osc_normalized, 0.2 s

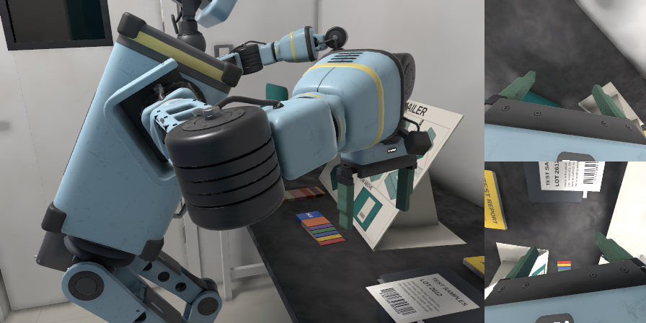R 361 -422 971, 1 0 -100, -97 -26 -1, 110. L 622 290 1032, 1 0 -100, 43 -90 1, 110. Base. Camera 54 -919 1235, 18 94 -30, 98 -20 -5

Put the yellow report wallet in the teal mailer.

[0.000, 0.000, 0.000, 0.000, 0.000, 0.000, -1.00, 0.000, 0.000, 0.000, 0.000, 0.000, 0.000, -1.00, 0.002, -0.001, 0.000]
